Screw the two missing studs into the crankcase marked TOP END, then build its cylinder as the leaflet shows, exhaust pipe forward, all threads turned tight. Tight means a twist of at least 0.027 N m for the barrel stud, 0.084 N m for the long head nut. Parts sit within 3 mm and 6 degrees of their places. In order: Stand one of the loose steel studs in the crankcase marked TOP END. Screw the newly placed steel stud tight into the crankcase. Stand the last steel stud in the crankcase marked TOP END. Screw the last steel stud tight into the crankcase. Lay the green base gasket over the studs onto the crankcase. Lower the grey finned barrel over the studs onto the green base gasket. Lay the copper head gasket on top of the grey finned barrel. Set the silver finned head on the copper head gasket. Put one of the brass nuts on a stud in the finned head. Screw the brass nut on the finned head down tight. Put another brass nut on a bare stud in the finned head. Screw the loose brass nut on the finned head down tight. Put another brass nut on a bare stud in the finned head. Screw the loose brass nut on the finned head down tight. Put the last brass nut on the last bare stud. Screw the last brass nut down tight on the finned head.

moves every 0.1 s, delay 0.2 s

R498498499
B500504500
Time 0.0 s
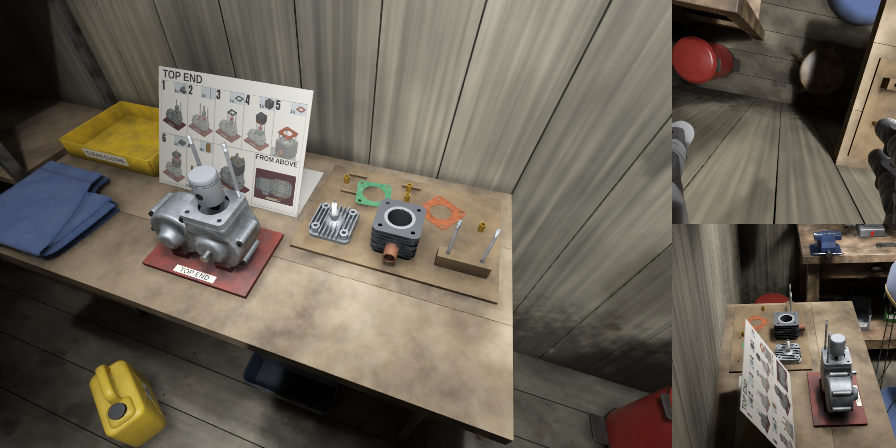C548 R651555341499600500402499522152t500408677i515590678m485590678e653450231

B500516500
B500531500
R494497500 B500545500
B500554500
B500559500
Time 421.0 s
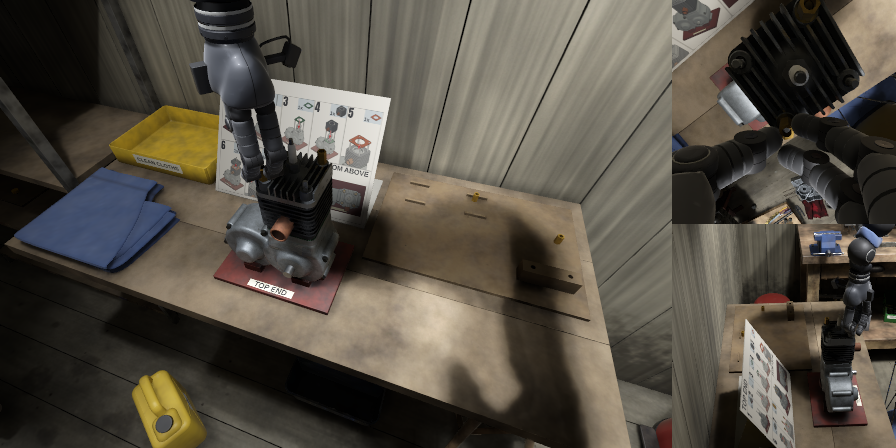C548 R469575347499600500544500410000t500488676i515516678m485503675e574454320

R501499502500553500500i500478490
R502499501500553500500t500524487e505515511
R502499500499549499500i500478490
R501499500499538499500
R502499498500523499500t500516492i500485494m500493497
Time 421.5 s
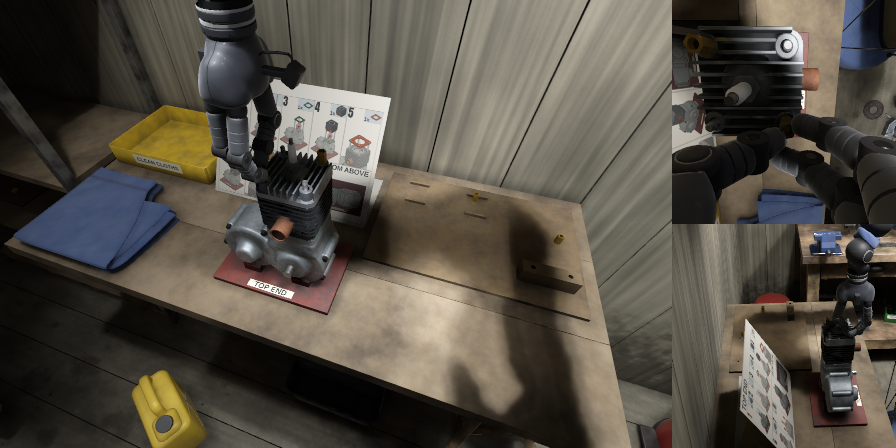C548 R469574349499600500453500411000t500490675i515516678m485500673e576461326

R503499497500511500500t500503499i500497499m500498499
Rt500498500i500502500m500501500
Rt500497500i500503500m500502500
Rt500497500i500504500m500504500
Rt500496500i500505500m500508501
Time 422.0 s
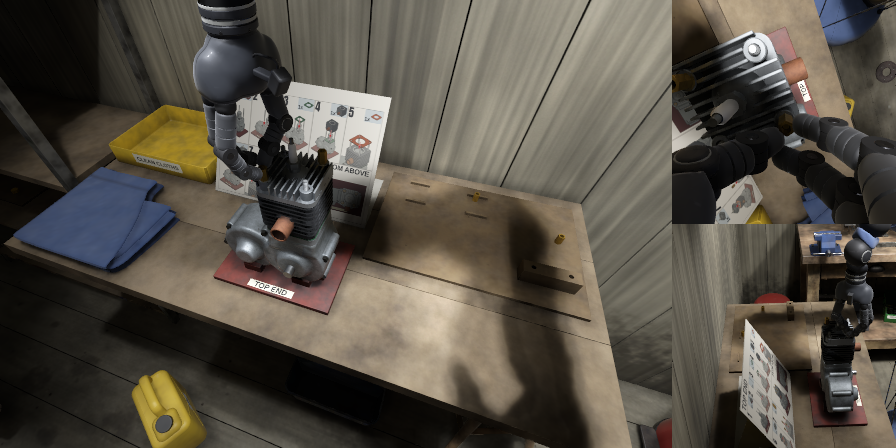C548 R470574350500600500429499429000t500488676i515517678m485500674e577464329

Rt500494500i500505500m500514503
Rt500493500i500501500m500514503
Ri500498500m500511503
Rt500498500
Rm500504501
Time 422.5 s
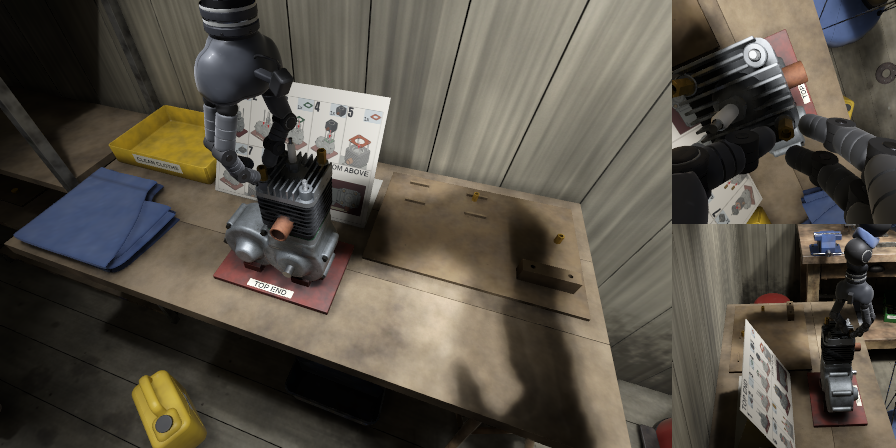C548 R470574349500600499429499429015t500480676i515522678m485514676e577464329

Rm500502501
hold
R498499499
hold
R498499499501495500500
R498499498501480500500e497493495
R497499497500465500500
R497498496500455500500
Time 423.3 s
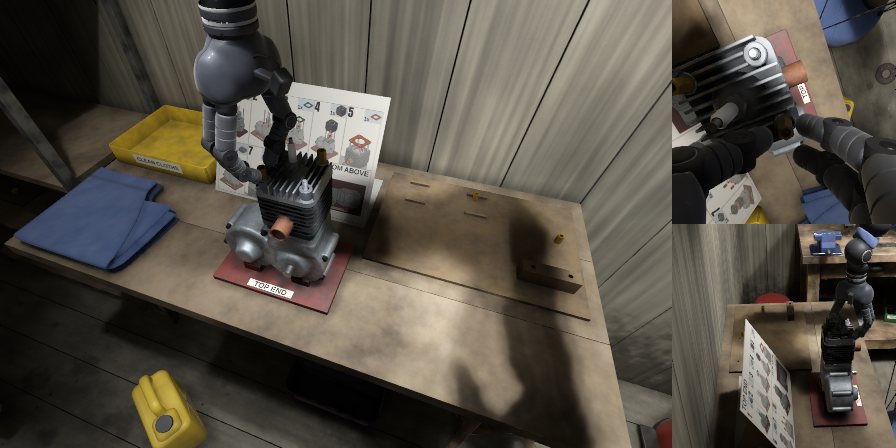C548 R470574349500600500431500427018t500479676i515519678m485519678e577464329

R497499496501449500500e495487489
R498499496501448500500e495484487
R498499496501447500500t500500501m500499500e495485487
R499499496501448500500t500504501i500496501m500495500e497487489
R500499496501447500500i500496500e497487488
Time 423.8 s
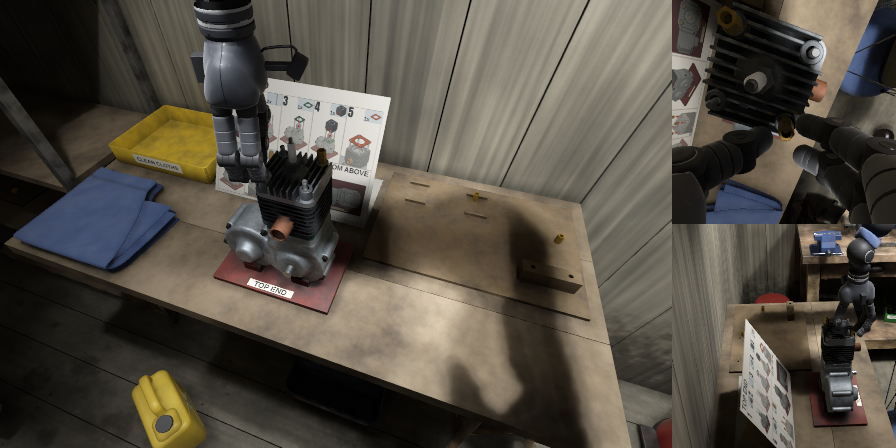C548 R469574348500600500504500400018t500479676i515519678m485519678e574457323

R501498496500447500500t500505500i500495500m500495500e497487487
R501499497500447500500t500506500i500494500m500495500e497487487
R501499497500453500500t500506500m500495500
R500499498500465500500t500506500i500500499m500495500
Rt500501499i500500499m500494500
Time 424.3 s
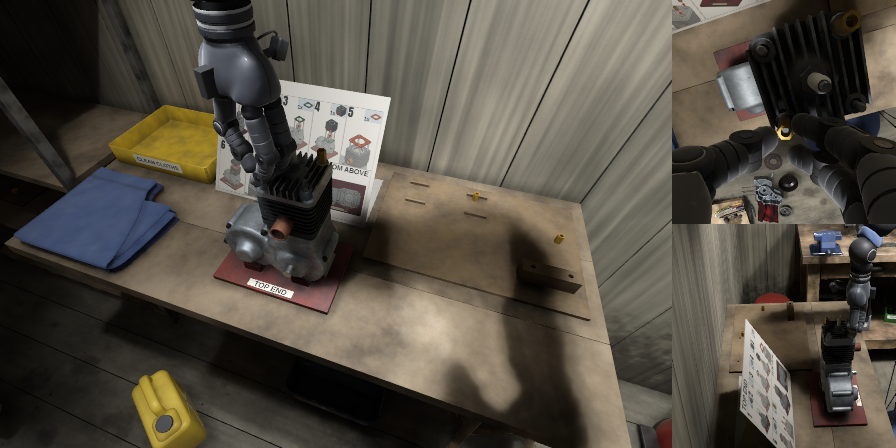C548 R470574347500600500583500444008t500484677i515515678m485514678e572449316

R498499500500512501500t500509495i500490496m500494497
R498499500500534500500t500519490i500481493m500488493e505510510
R497500501500546500500t500528485i500473489m500482490
R497499502500551499500e503514514
R498499502500553500500t500525486m500489495
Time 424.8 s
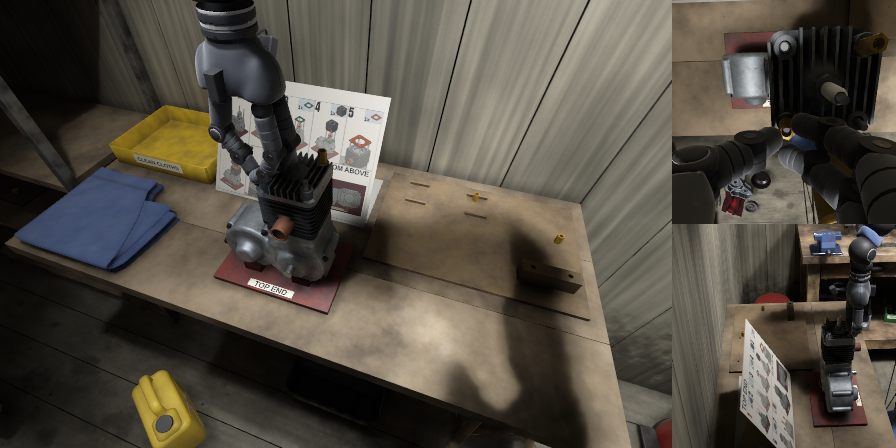C548 R470574347500600500588500452000t500488676i515514678m485505676e572449316

R498499502500553500500i500475488m500491495e504515514
R499500501499554500500i500475488
R499500500499554500500t500524487e503516514
R497501499499554500500t500525486
R496500499499553500500e503516513
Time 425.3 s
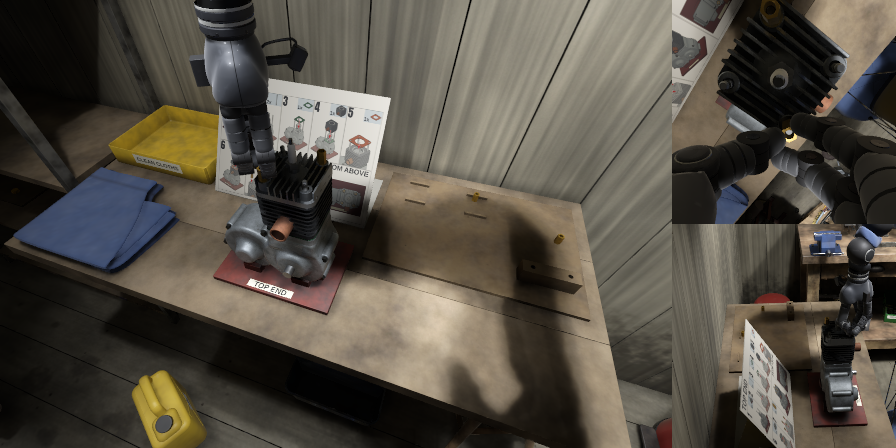C548 R470574349500600500514500401000t500490675i515514679m485500673e574456322

R496500499499547500500e503514511
R497501499499535499500
R496501499500521500500t500514493i500487494m500495497
R495501499500509500500t500501500i500499500m500499500
R494501499t500498500i500502500m500501500
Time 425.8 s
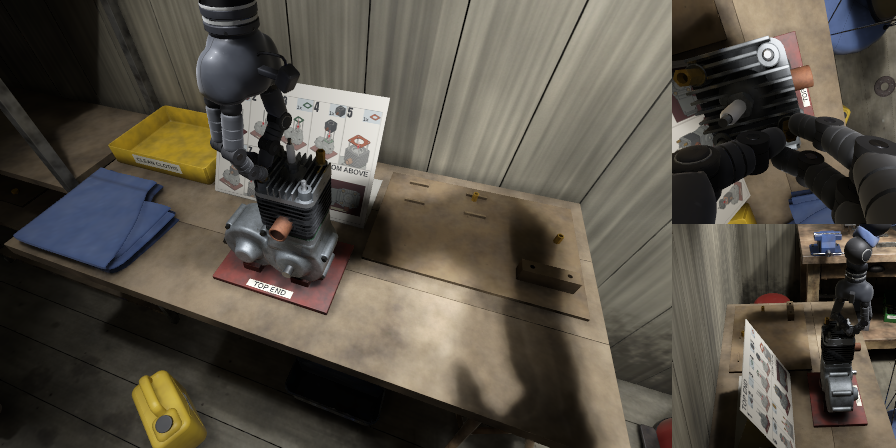C548 R471574350500600500435500424000t500490675i515513678m485500673e576463328

Rt500498500i500504500m500503500
Rt500498499i500505500m500504500
Rt500495500i500506500m500511502
Rt500494500i500506500m500514503
Rt500493501i500502500m500513504
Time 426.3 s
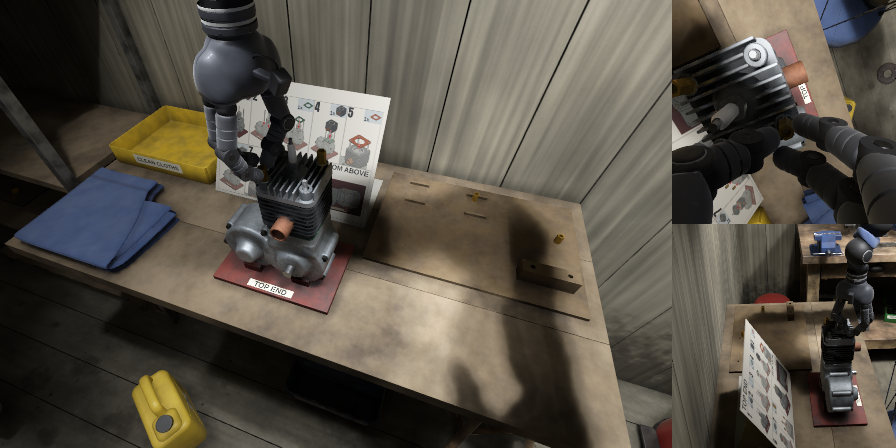C548 R470574350500600500429500429002t500485676i515517679m485502673e576464328

Rt500497501m500509503
Rt500499500m500506502
hold
hold
R499488499
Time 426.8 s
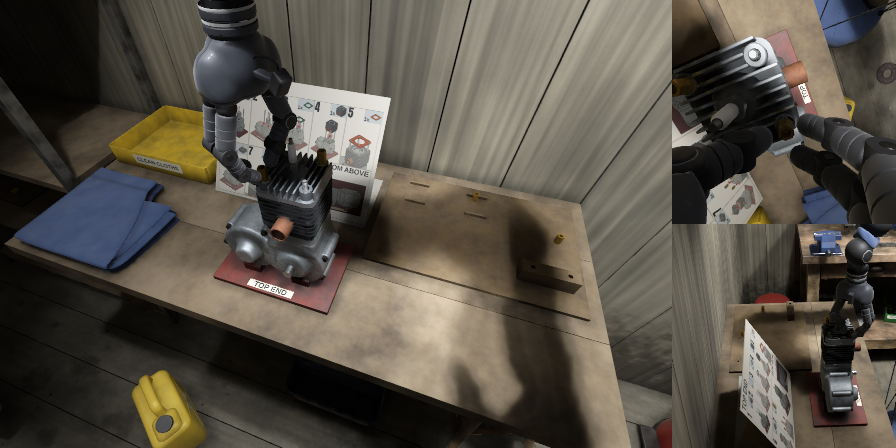C548 R470574349500600500429500429018t500479677i515520678m485518678e576464328

R500475500i500499499
R508463504500499500500t500503499i500496499m500498499
R520459509500498500500t500501500i500499500m500499500e517477476
R536467518500497500500t500502499i500498499m500498499e525470466
R547481523500497500500t500505499i500496499m500496499e530479470
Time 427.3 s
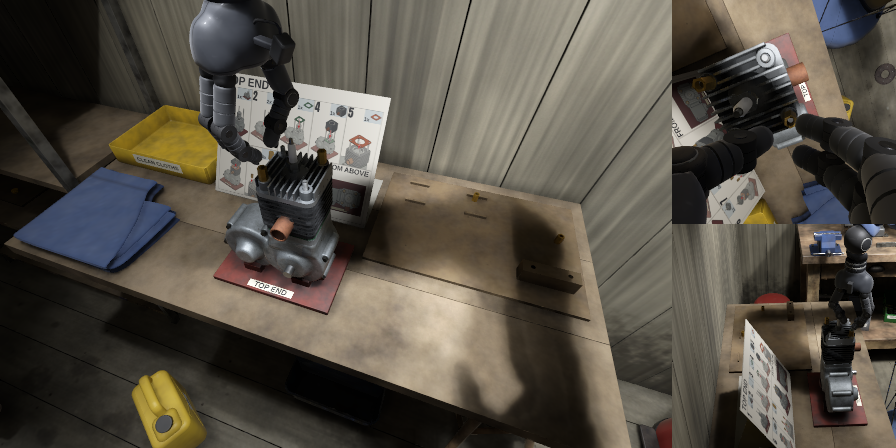C548 R473564351500600500430500428016t500480676i515518678m485518678e578460325

R551500526500497500500t500500501i500500501m500501501e535497486
R551516526500497500500i500501501e536510498
R548528525500498499500e533516503
R547533524501498499500m500501500e531519505
R546534522501497499500t500499500i500501500e530520505
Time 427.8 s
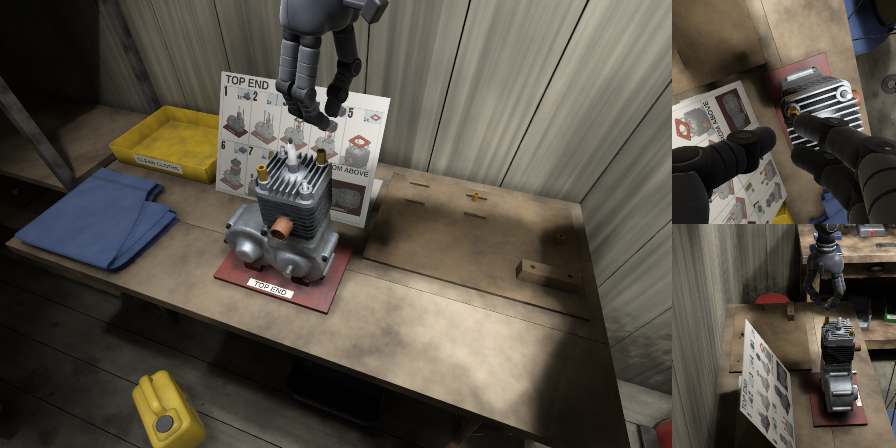C548 R497562364499600499434499425014t500481677i515517678m485518678e594453314

R546533521501497499500e529520505
R546535522501497499500e528521505
R545534522501497499500e527521504
R545535522e526522504
R545534523501498500500e527525505
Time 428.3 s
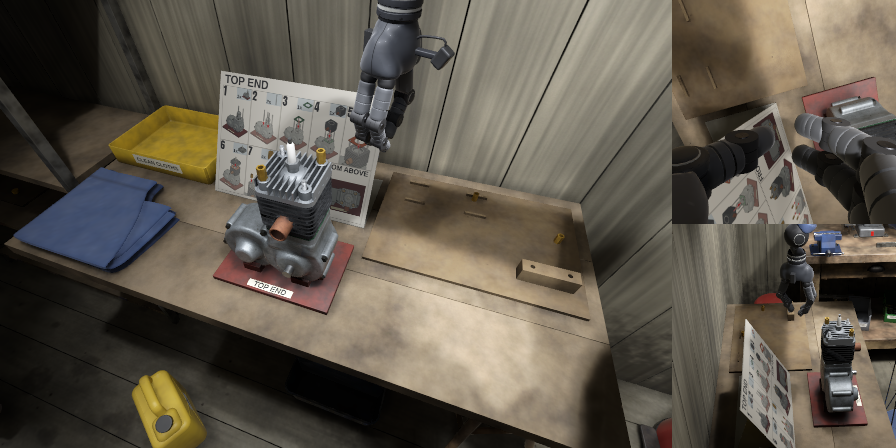C548 R522580376500600499438499422016t500480677i515518678m485518678e610463316

R544533522501497500500e528530507
R544532521501497499500
R545533521501497499500
R545533522501497499500
R545533522501498499500e517522503
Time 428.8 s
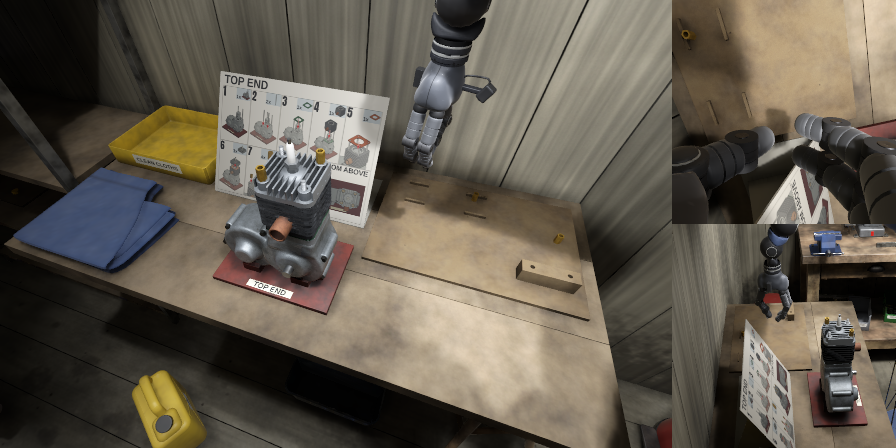C548 R546598388500600499442499419016t500480677i515519678m485518678e624476318

R546534522501498499500e515522503
R546533522501497499500e515522503
R545533522501497500500e517529505
R542530521501498500500e516530506
R538528518501498499500e516533506
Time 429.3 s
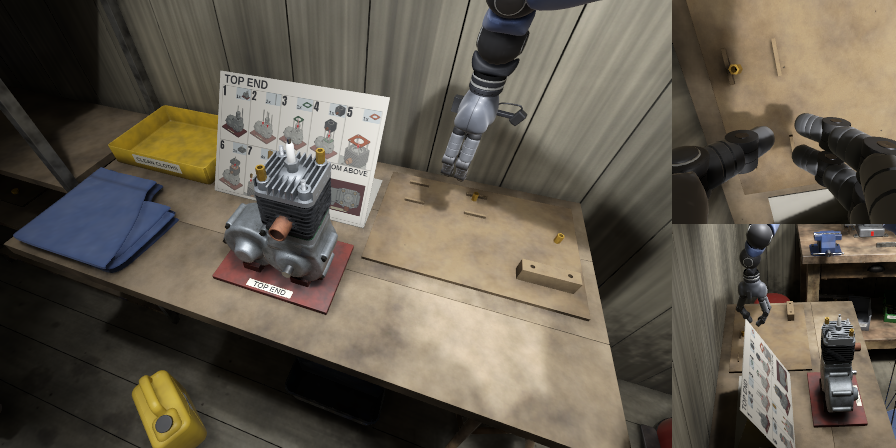C548 R570616400500600499446499416016t500480677i515519678m485518678e633487319

R528525514501498499500e515535506
R519523509e511531506
R509518504
R502512501501499499500
R498506499
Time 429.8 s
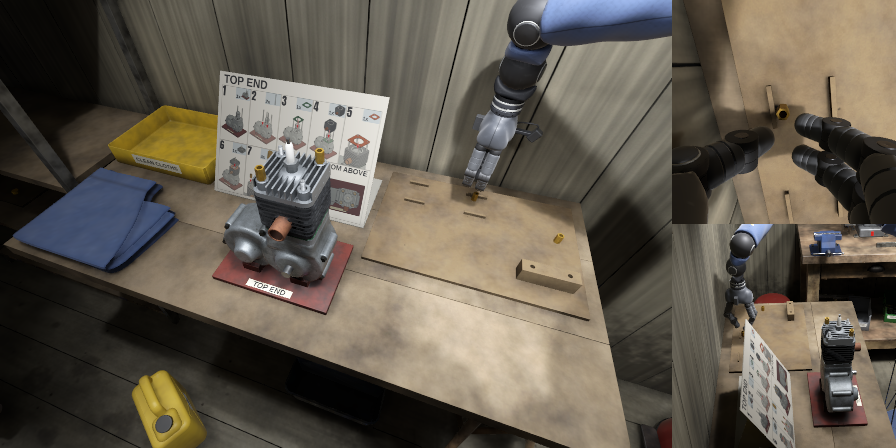C548 R586630408499600499449499414016t500480677i515519678m485518678e640503321

R498502499
hold
hold
R499507499500501500500
R499515498
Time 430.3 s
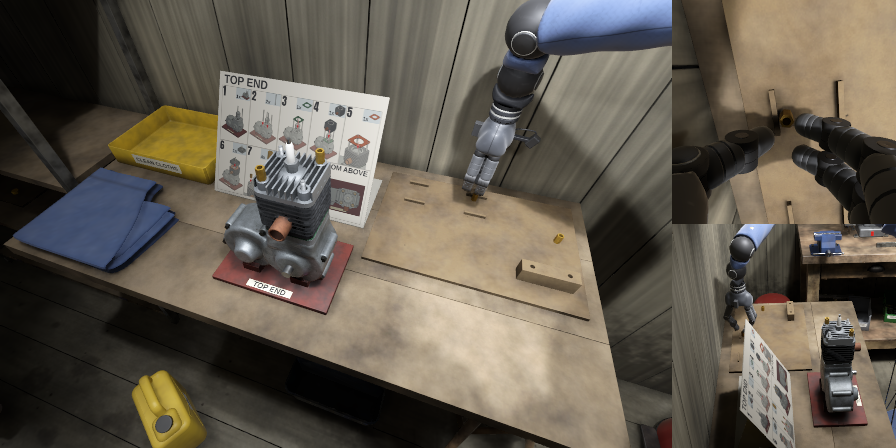C548 R586633408500600500449500414016t500480677i515519678m485518678e641505322

R499516498
R499510499
R499505499
R499503499
hold
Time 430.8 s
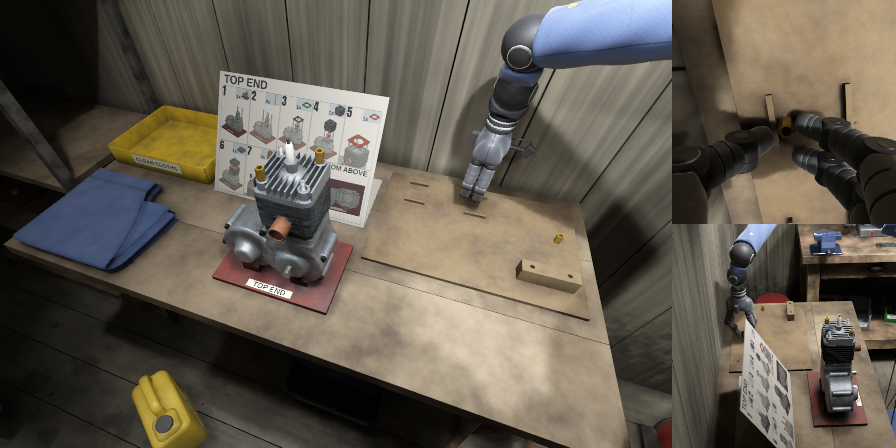C548 R586640408500600500449500414016t500480677i515519678m485518678e641509323

hold
Rt500504500i500495500m500496500
Rt500505500m500495500
Rt500505500i500494500
Rt500499500i500494500m500495500
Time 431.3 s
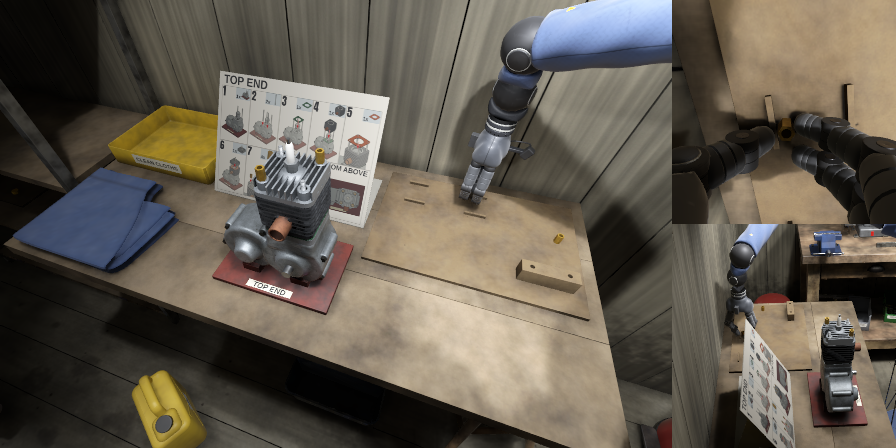C548 R586640408500600500449500414013t500481677i515517678m485517678e641510323

Ri500499500m500495500
Rm500495500
R499499499m500495500
Rt500503499i500496498m500499499
Rt500506498i500494498m500498499
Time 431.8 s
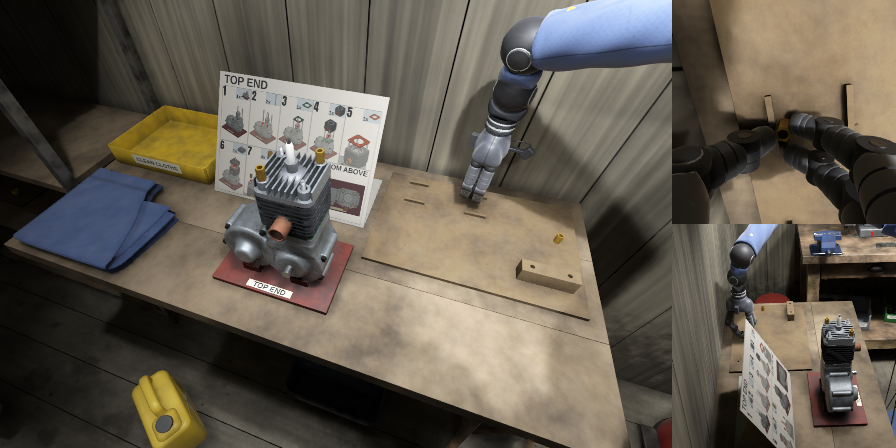C548 R586640408500600500449500414007t500482677i515514679m485510678e642510323

Rt500506498i500494498
Rt500506498i500494498m500498499
Ri500493498
R499498499t500506498m500498499
R499495499t500506498i500491497m500498499
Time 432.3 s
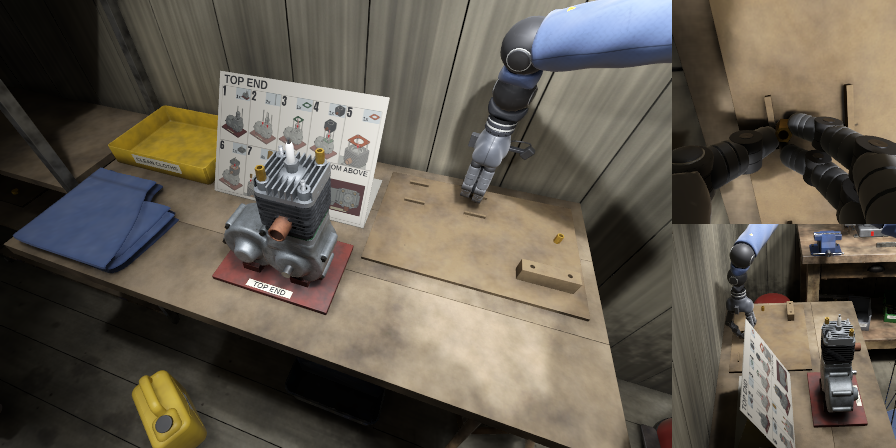C548 R586640408500600500449500414003t500484676i515512678m485507677e642510323

R499492499t500507498m500497499
R499487499t500507497i500489496m500497499
R499484499t500508497m500497499
R498483500t500509497i500487495m500497499e498492498
R498485500e497492499
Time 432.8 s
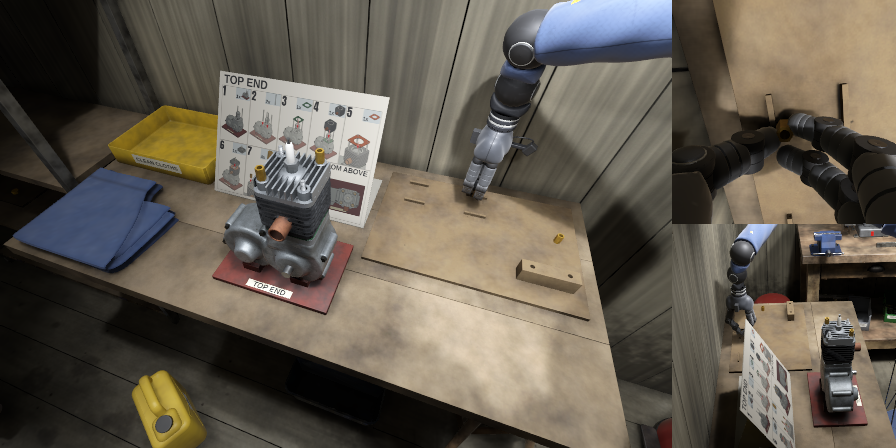C548 R586637408500600500449500414000t500486676i515512679m485504676e642508323

R499489500
R499493499
hold
hold
hold
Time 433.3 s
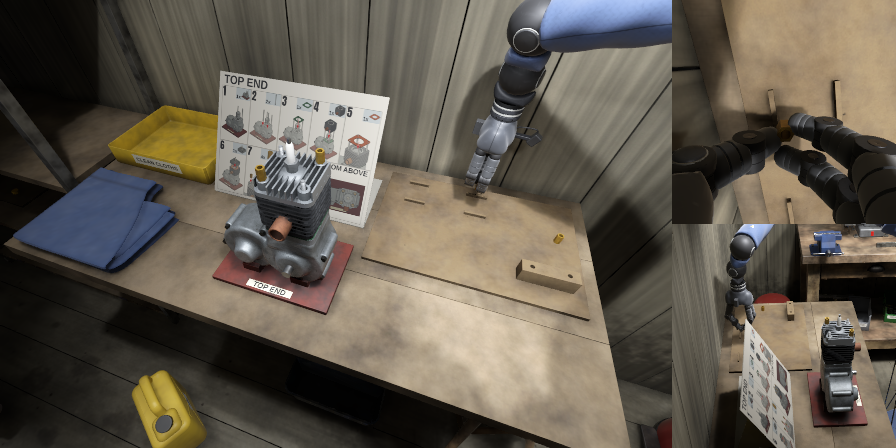C548 R586632408500600500449500414000t500486676i515513679m485502675e641504321

R490492496
R479485492500499500500
R466476488500498500500
R458470485500497500500
R451466483500496500500e483480504
R449465481499496500500i500485494e480478504
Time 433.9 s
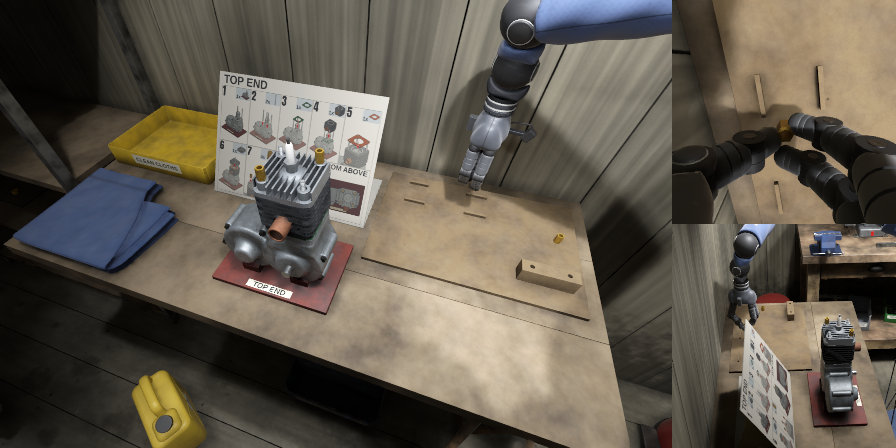C548 R579627405500600500450500413000t500486676i515513679m485502675e639501321

R448464481499496500500e478479505
R449465481499496500500e479481504
R448464481500496501500e477480504
R448464481500496500500
R448464481499496500500
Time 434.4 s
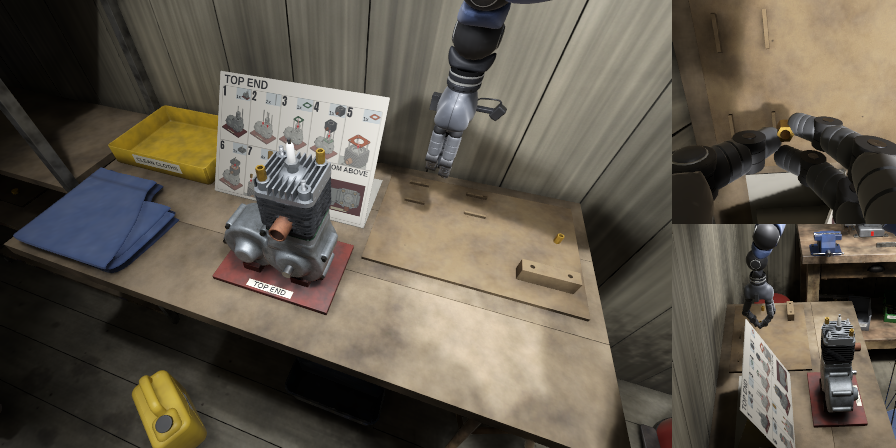C548 R554609396500600500456500410000t500486676i515512679m485502675e629490323

R449465481499496500500
R448464481499496501500e472480503
R448464481499495501500
R448464481500495500500
R449465481500496500500
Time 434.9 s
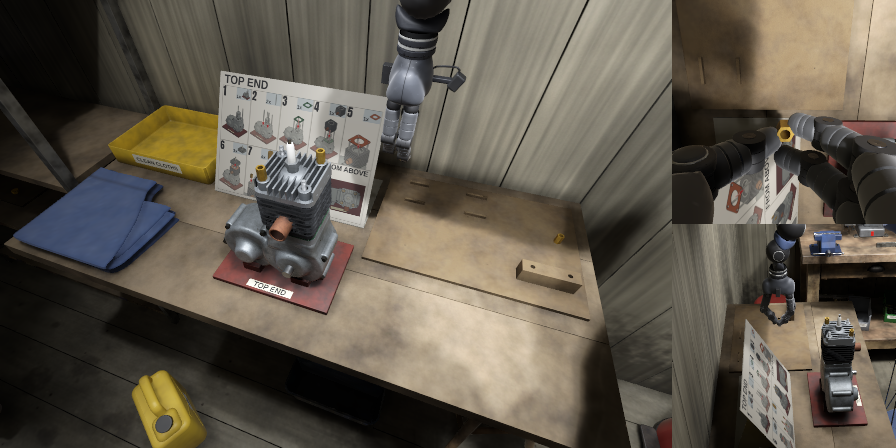C548 R528591386500600500463500407000t500486676i515512679m485502675e615478325

R448464481500496501500e467481500
R447464481499496501500e465480499
R448465480499496500500e463481499
R448468481499496500500e462481497
R450475482500496500500e460474490
